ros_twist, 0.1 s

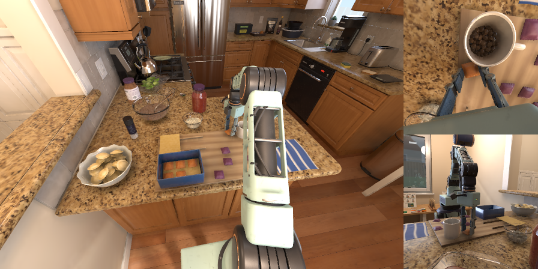R 639 -150 959, 0 1 -100, -93 -38 0, 42. Base. Camera 3 121 1552, 72 -12 -69, -16 -99 0

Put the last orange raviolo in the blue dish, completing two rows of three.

twist: {linear: {x: -0.006, y: 0.007, z: 0.208}, angular: {x: 0.00, y: 0.00, z: 0.00}}
gripper: {position: 0.040}
cmd_vel: {linear: {x: 0.000, y: 0.000}, angular: {z: 0.00}}
